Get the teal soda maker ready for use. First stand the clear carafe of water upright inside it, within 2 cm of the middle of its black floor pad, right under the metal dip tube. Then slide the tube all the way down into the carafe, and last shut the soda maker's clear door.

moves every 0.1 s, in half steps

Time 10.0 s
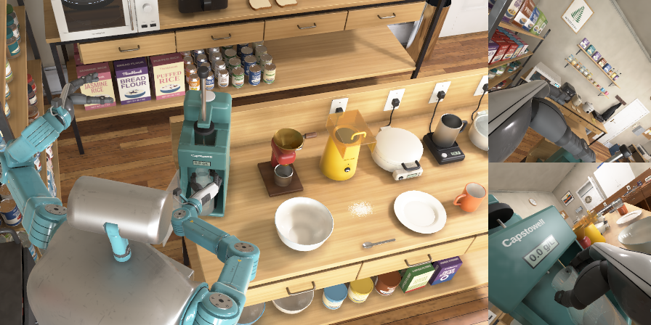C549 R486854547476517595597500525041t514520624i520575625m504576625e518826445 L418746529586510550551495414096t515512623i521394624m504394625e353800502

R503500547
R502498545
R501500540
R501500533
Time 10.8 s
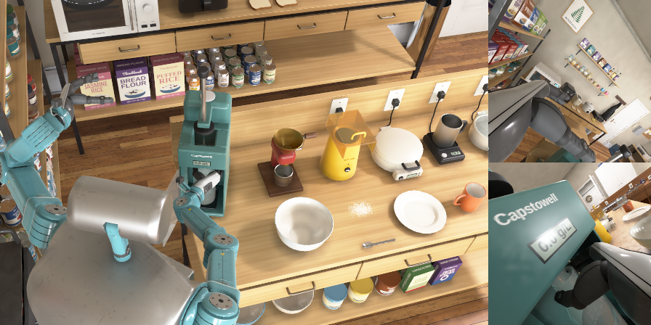C549 R486855559476517595597500525041t514520624i520575625m504576625e504823449 L418746529586510550551495414096t515512623i521394624m504394625e353800502

R499502498
R499502498
hold
Ri501480495m499490497
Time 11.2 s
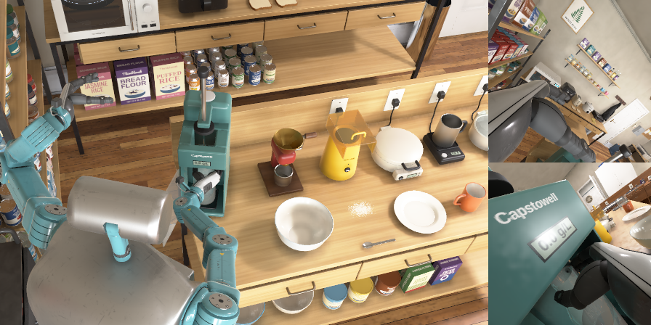C549 R486856559476517595597500525041t515520624i520575625m505576625e503823449 L418746529586510550551495414096t515512623i521394624m504394625e353800502

hold
R500502500t504523494i500484497m499493498
R500502500t501508499i499495500m500497500
Rt499500500i499501500m501500500
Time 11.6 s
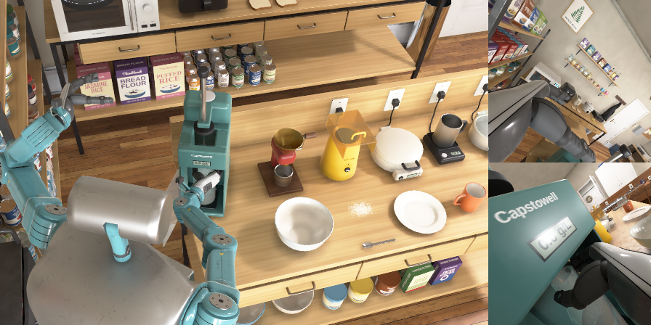C549 R486856559476517595597500525043t515519624i521576626m504577625e503823449 L418746529586510550551495414096t515512623i521394624m504394625e353800502

Rt500499500i499501500m500501500
Rt500499500i500501500m500502500
Rt500498500i500502500m500502500
Rt500494500i500505500m500505500
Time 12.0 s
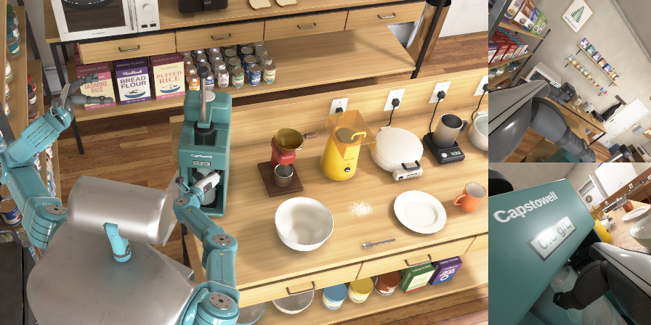C549 R486856559476517595597500525048t515516624i520579626m505580625e503823449 L418746529586510550551495414096t515512623i521394624m504394625e353800502

Rt500491500i500508500m500507500
Rt500494500i500506500m499504500
Rt500498500i501501500m499500500
R500500500t500501500 L501500502t500498501i500502501m500503500
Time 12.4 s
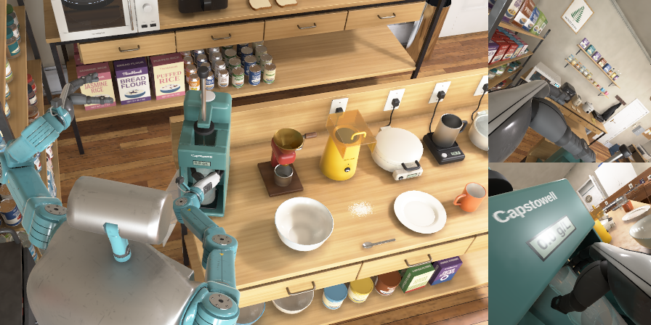C549 R486856559476517595597500525059t515510624i521584626m504584626e503823449 L418746529586510550551495414096t515512623i521394624m504394625e353800502

R500500493 L509494503501500504500t500496501i500505501m500505500e492482498
R499500484 L518490509501500509500m500505500e485464496
R498498472 L533482516501502516500t500494501i500506500m500505500e492448503
R497498461 L546476524503502522500t500494500i500505500m500505500
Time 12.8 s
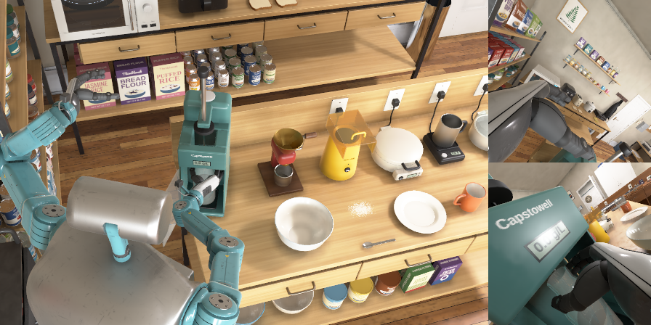C549 R486856555476518595597500525058t515511624i521583626m504583626e508824448 L423743532585517550550500414089t515506625i521402625m504400625e352793502

R497498446 L561470533506502527500t500495500i500505500m500505500
R499498435 L578468536507504532500t500496500i500505500m500505500e578446546
R502496426500500500500 L586470538507504534500t500495500i500505500m500505500e576442540
R505492422497500499500t500497500i500503500m500503500e563500479 L588476537508504536500t500495500i500505500m500505500e579446531
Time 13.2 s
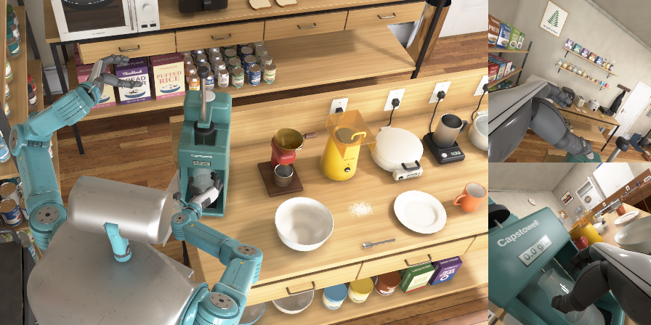C549 R486855540476518595597500524058t515510624i521583626m504583626e520828443 L440738540580535549546516413077t515499624i521408625m504407625e366781511

R520484426492500498500t500491500i500509500m500509500e572470492 L593482536507504534500t500495500i500505500m500505500e583454526
R541478436485500496500t500486500i500514500m500514500e582444500 L596488538507504534500t500495500i500505500m500505500
R568472446478500493500e589416502 L598492540507504534500t500495500i500505500m500505500
R585470454473500492500e588394498 L595496537507504534500t500495500i500505500m500505500
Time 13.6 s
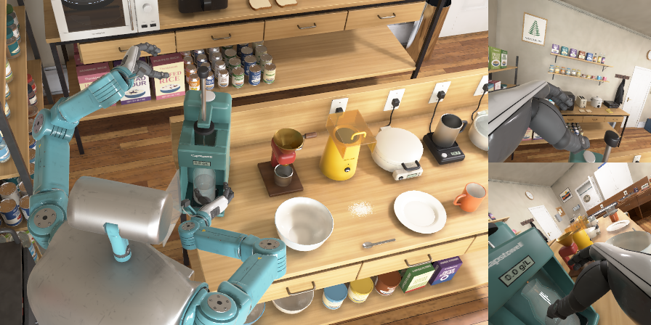C549 R496851527477531592597500525085t515497625i521597626m504597626e537817442 L460736548570553548538530413065t516494624i521415625m504413625e384772515

R595472459470500491500e583386490 L589498534509502535500t500496500i500505500m500505500
R599478464470500491500e573388479 L581502534509502535500t500496500i500505500m500505500
R604488468471500493500e563394471 L577508535509502535500t500496500i500505500m500505500
R605496472474500494500e552404467 L570510535510500532500t500496500i500505500m500505500
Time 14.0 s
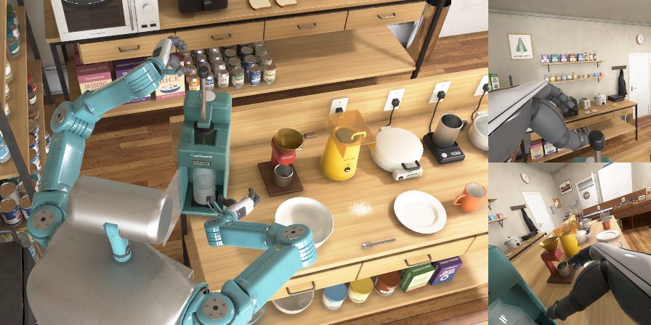C549 R517848518478550584597500525086t515496624i521598626m504598626e553794438 L476737555554566552527545415054t516489624i521421625m504419625e399764515

R596502473477500494500e540420466 L559510530511500526500t500496500i500505500m500505500
R579502477481500496500e527436469 L549508522509500523500t500496500i500505500m500505500
R556502483486500497500e514456481 L533506516507500517500t500496500i500505500m500505500
R536502490491500497500e506468491 L522506511505500511500t500496500i500505500m500505500
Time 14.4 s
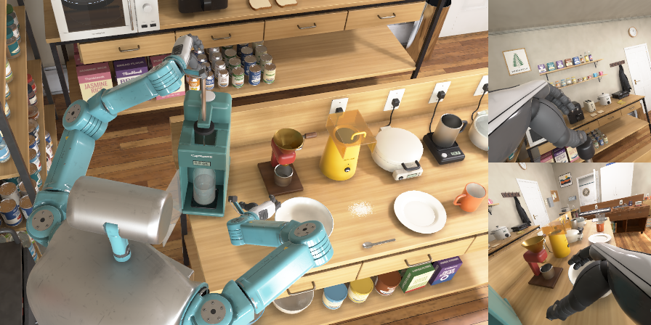C549 R532849514480560577597500525086t515496624i521598626m504598626e559780432 L485739560543571556519553418043t516484624i521427625m504425625e408761513

R518500498 Lt500496500i500505500m500505500
R506498501 Lt500496500i500505500m500505500
Lt500495500i500505500m500505500
R499500498 Lt500495500i500505500m500505500
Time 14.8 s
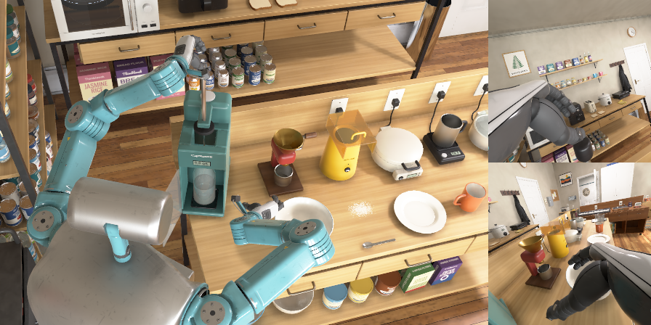C549 R534849513480561576597500525086t515496624i521598626m504598626e560778431 L486739560542571556519554418032t516479624i521433625m504432625e410761512

Lt500495500i500505500m500505500
L501502502t499495500i500505500m500505500
Lt499495500i500505500m500505500
Lt500495500i500505500m500505500
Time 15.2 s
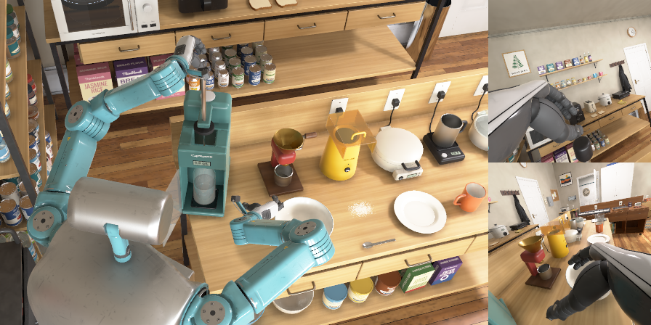C549 R534849513480562576597500525086t515496624i521598626m504598626e560778431 L486739560542571556519554418020t515473625i521439625m504438625e410761512

Lt500495500i500505500m500505500
Lt500495500i500505500m500505500
Lt500495500i500506500m500505500
Lt500495500i500506500m500505500
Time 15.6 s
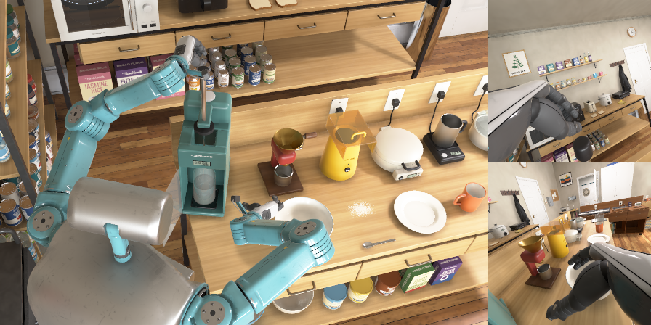C549 R534849513480561576597500525086t515496624i521598626m504598626e560778431 L486739560542571556519554418007t515467625i521446626m504444626e410761512

Lt500495500i500505500m500505500
Lt500494500m500505500
Lt500494500
L500504500t500494500
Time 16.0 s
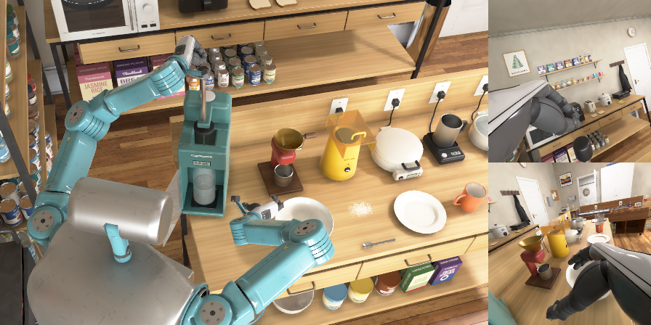C549 R534849513480561576597500525086t515496624i521598626m504598626e560778431 L486739560542571556519554418000t515461625i521449626m504449626e410761512

L500508500t500498499i500502499
L500514500t501491496i500506497m500503498
L500518500t502481492i499513494m500506496
L500524500t502485495i499510496m500505498
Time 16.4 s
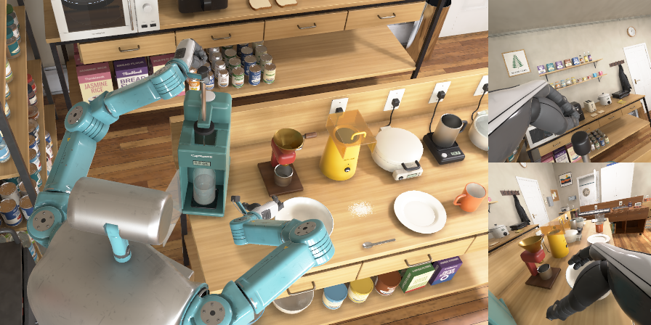C549 R534849513480561576597500525086t515496624i521598626m504598626e560778431 L486742560542571556519554418000t515457623i522450625m504452624e409763513

L500530500t501494499i499504499m500501500
L499536498t500499500i499502500m500499501
L498544501t500499499
L498554501i500506498m500502500
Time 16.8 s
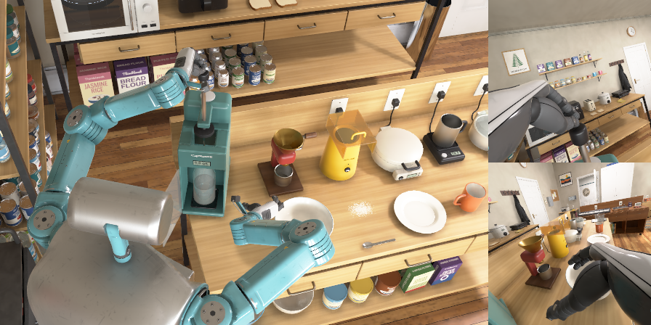C549 R534849513480561576597500525086t515496624i521598626m504598626e560778431 L485750560543570557519554418000t515459624i522450626m504450625e407768515

L499566503t501495498i499507497m500503499e482530510
L499574503
L500578500t501493498i499506498
L500580500
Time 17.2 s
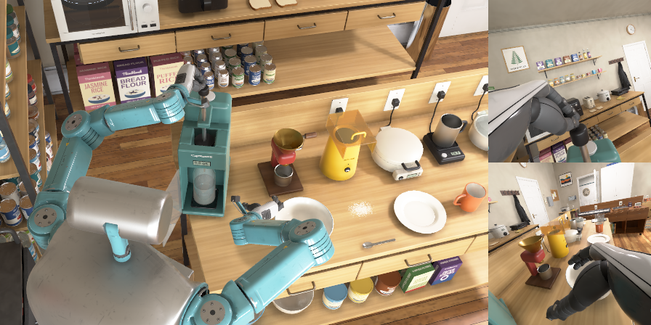C549 R534849513480562576597500525086t515496624i521598626m504598626e560778431 L485765560543570557519554418000t514460624i522452625m504452625e404775517

L500580500
L500580500
L500576500e482536502
L500568500
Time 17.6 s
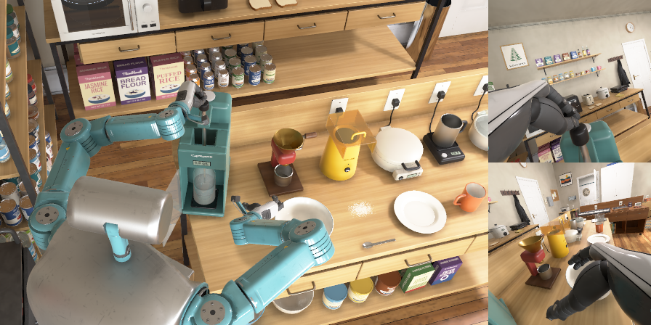C549 R534849513480561576597500525086t515496624i521598626m504598626e560778431 L485780560543570557519554418000t514459624i522452625m504451625e401784517

L500558500
L501546502
L501532502
L501526502
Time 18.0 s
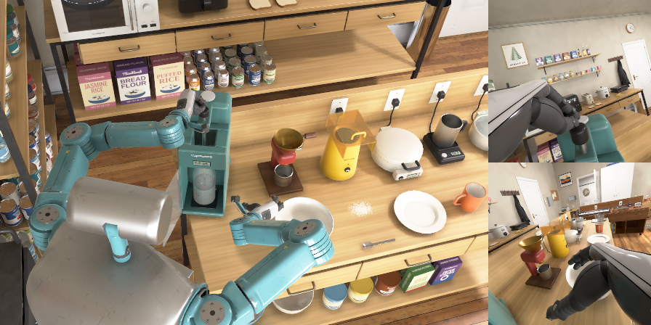C549 R534849513480561576597500525086t515496624i521598626m504598626e560778431 L485786559543569558519555419000t514458624i522452625m504449625e399789517

L501528504
hold
hold
L502520506
L500510507
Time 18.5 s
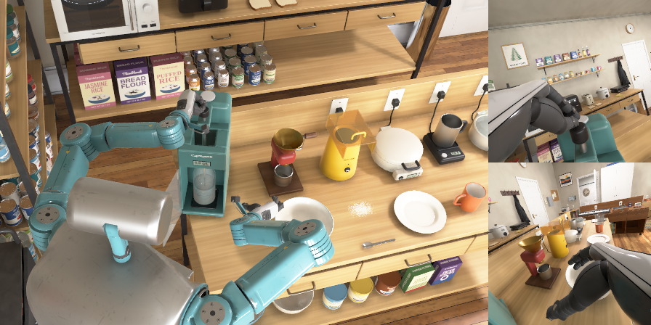C549 R534849513480561576597500525086t515496624i521598626m504598626e560778431 L485786559543570558519555419000t514458624i522451625m504449625e399789517

L491498511497504502500
L481486515500508500500
L463478520506512498500t502496499i499502499m500501500e441492499
L448478523511516498500t502495499
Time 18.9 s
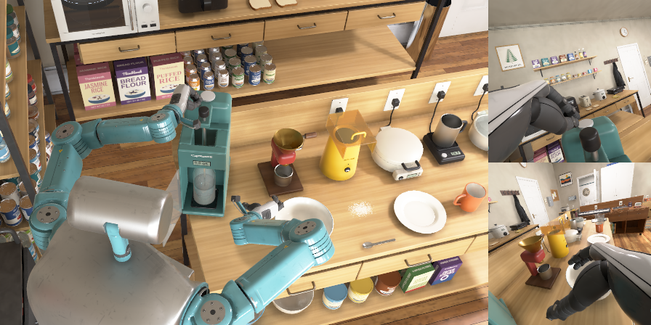C549 R534849513480561576597500525086t515496624i521598626m504598626e560778431 L480783563546568556513557419000t514459624i522451625m504451625e393788517

L437496521514522495500t502494498i499503498m500500499
L433520515514524495500t502491497i499506497m500502498
L436542495515524497500t502490496i498507497
L444556475514522500500t502490496i498508497
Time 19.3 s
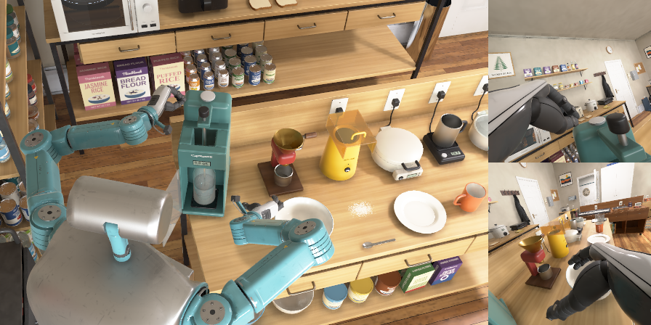C549 R534849514480562576597500525086t515496624i521598626m504598626e560778431 L467788564557561554501565424000t514457623i521450625m504451624e371792513

L455570458513520501500t502493498i499506498
L459580451510518500500t501499500i500502499m501500500e423522455
L461584447510518500500e430516454
L460582445510518500500t501499499i500502499e436512452
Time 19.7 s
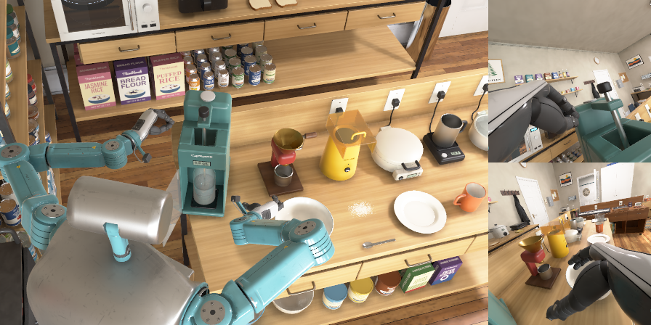C549 R534849513480561576597500525086t515496624i521598626m504598626e560778431 L458805553564557551491572431000t514458624i521449625m504450625e354797503

L462584444510518500500e444510454
L464582444511516502500
L470582443509518503500
L475582442508518504500
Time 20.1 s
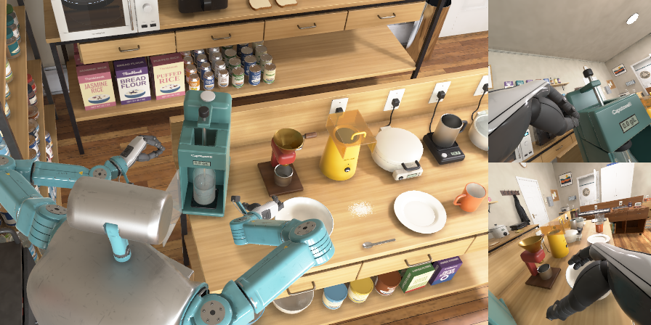C549 R534849513480561576597500525086t515496624i521598626m504598626e560778431 L451822540569555547482576438000t514459623i521449625m505450625e344799494

L479582441509518506500
L484582438507518507500
L487582439508518509500
L488580440508518509500
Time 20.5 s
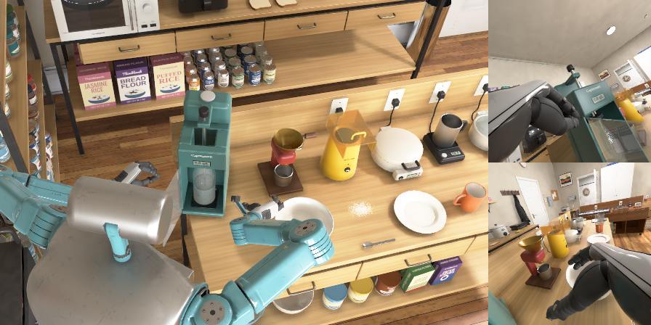C549 R534849513480561576597500525086t515496624i521598626m504598626e560778431 L448840527572556541470579446000t514459623i521449625m505450625e340802490

L490570446507516507500
L491558455505514507500
L495542467502510503500
L497528478502506503500
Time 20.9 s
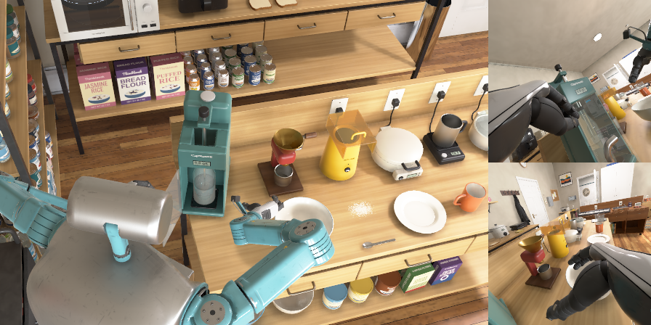C549 R534849513480561576597500525086t515496624i521598626m504598626e560778431 L446851518573557536463579451000t514459623i521449625m505450625e340806488

L499514488
hold
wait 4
L499500503
hold
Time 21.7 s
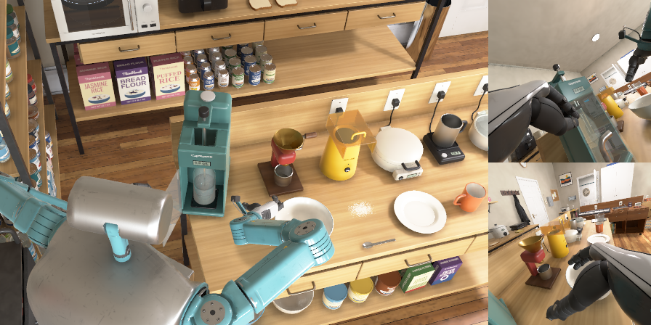C549 R534849513480561576597500525086t515496624i521598626m504598626e560778431 L446852517573558536462579452000t514459623i521449625m505450625e340806488

hold
hold
L506500498
L512498497
L523498491500498500500
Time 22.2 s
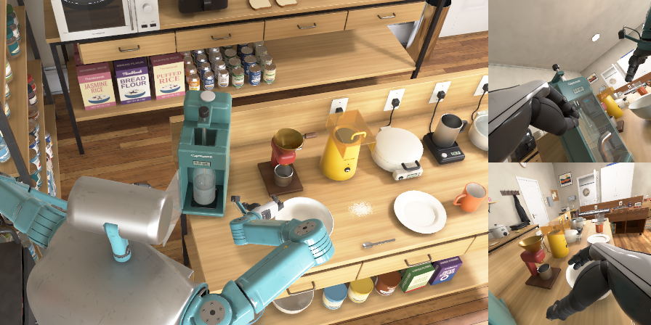C549 R534849513480561576597500525086t515496624i521598626m504598626e560778431 L447852517573558536462579452000t514459623i521449625m505450625e341807488

L536500485500494500500e526526516
L551500482500488500500e540546519
L562500481500482500500e553564517
L570502481500476500500e571580515
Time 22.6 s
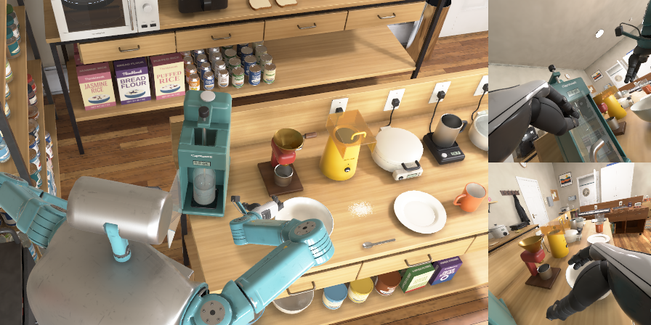C549 R534849513480562576597500525086t515496624i521598626m504598626e560778431 L457852514570558542466579449000t514459623i521450625m505450625e349816492

L574498488500472500500
L577500499500472500500
L576500508500472500500
L571500519500472500500
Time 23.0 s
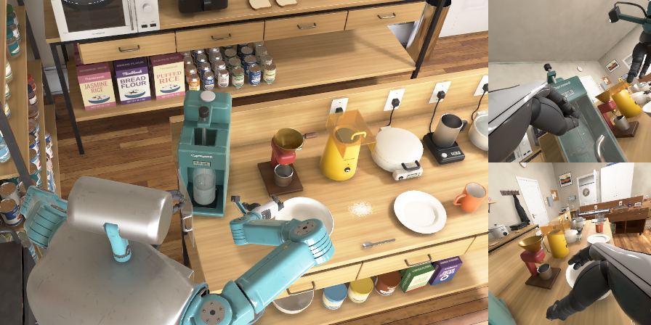C549 R534849513480562576597500525086t515496624i521598626m504598626e560778431 L473852514560557556477579443000t514459623i521450625m505450625e368834493

L568500529500472500500e604544499
L565500538500472500500e602532500
L559500544500472500500e594524496
L549500551499472503500e583514494
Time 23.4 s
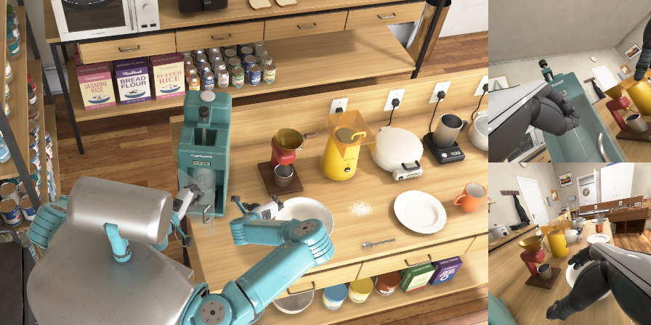C549 R534849513480562576597500525086t515496624i521598626m504598626e560778431 L486852522547557567490579439000t514459623i521450625m505450625e389841493

L539498551500474500500e571506497
L528498544500480500500
L518500536500486500500
L510498532500490500500
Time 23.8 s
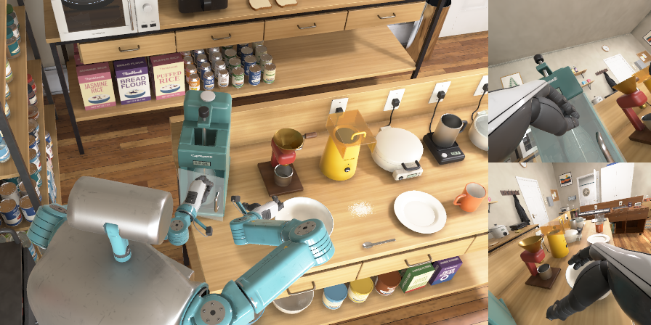C549 R534849513480562576597500525086t515496624i521598626m504598626e560778431 L492852532536558573499579438000t514459623i521450625m505450625e402842492

L507500524500492500500
L506500515
L502500511500498500500
hold
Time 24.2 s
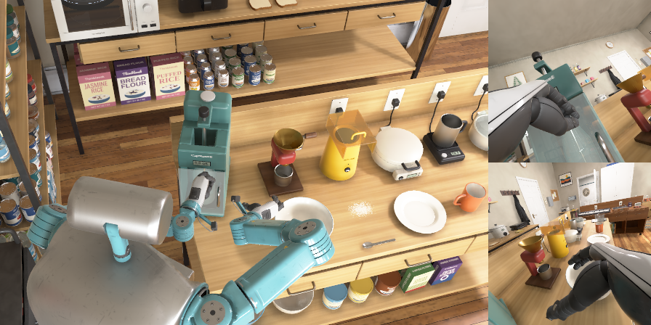C549 R534849513480561576597500525086t515496624i521598626m504598626e560778431 L493852536533558575501579439000t514459623i521450625m505452624e404842492

L501502504
hold
hold
L498502494
L496502483
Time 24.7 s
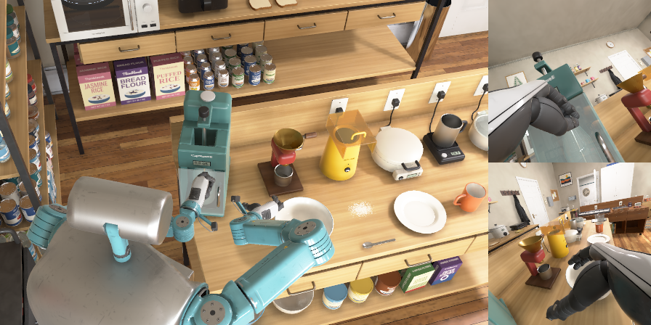C549 R534849513480561576597500525086t515496624i521598626m504598626e560778431 L493852535533558575501579439000t514459623i521450625m505451625e405842492

L491500465
L487500446i500501500
L484500426t500509502i501490503m499488503e495516482
L481500416t500530503i502474504m499472504e497518478
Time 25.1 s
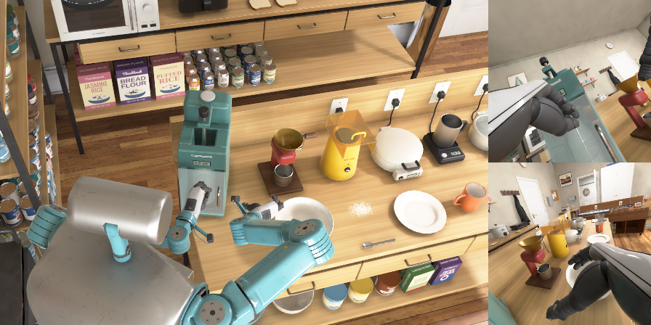C549 R534849513480561576597500525086t515496624i521598626m504598626e560778431 L490852522533558575501579438004t514463624i522444627m504444626e403845489

L481500419t500543501i500462501m500456500e498520472
L482500425t501535499i499465497e500520468
L487500441i498477496e499522467
L491500462m500492499e496522466
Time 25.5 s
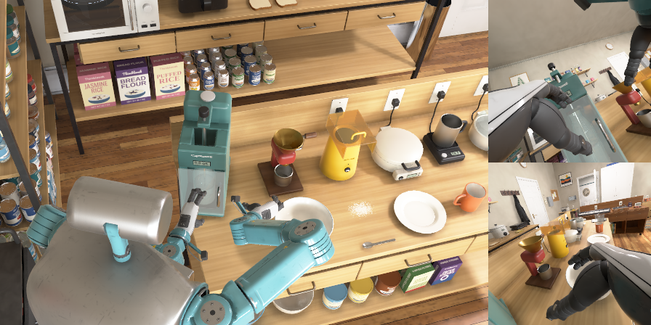C549 R534849513480561576597500525086t515496624i521598626m504598626e560778431 L487852508533558575501579438083t515503625i521405626m504405626e402849483

L496500481e499514477
hold
hold
hold
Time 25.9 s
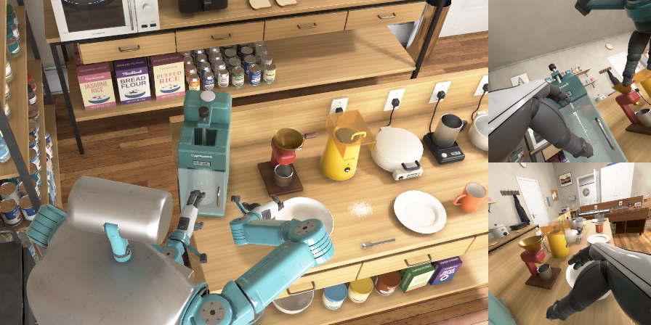C549 R534849513480561576597500525086t515496624i521598626m504598626e560778431 L486852507533558575501579438086t515504624i521403625m504402626e402851480

hold
hold
hold
hold
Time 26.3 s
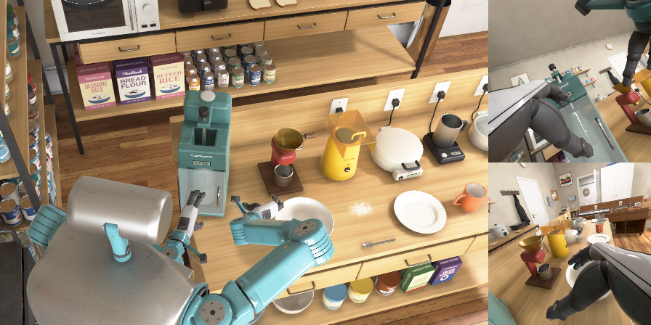C549 R534849513480561576597500525086t515496624i521598626m504598626e560778431 L486852507533558575501579438086t515504624i521403625m504402626e402851480

hold
hold
hold
hold
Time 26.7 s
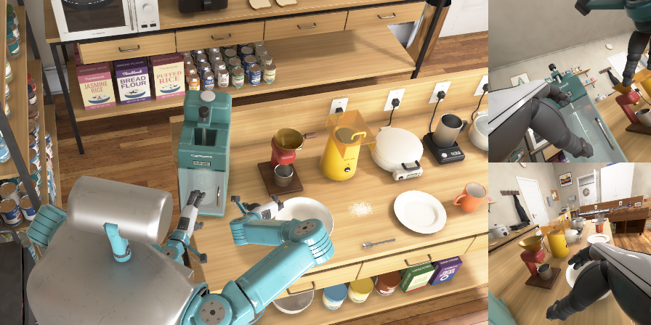C549 R534849513480561576597500525086t515496624i521598626m504598626e560778431 L486852507533558575501579438086t515504624i521403625m504402626e402851480

done
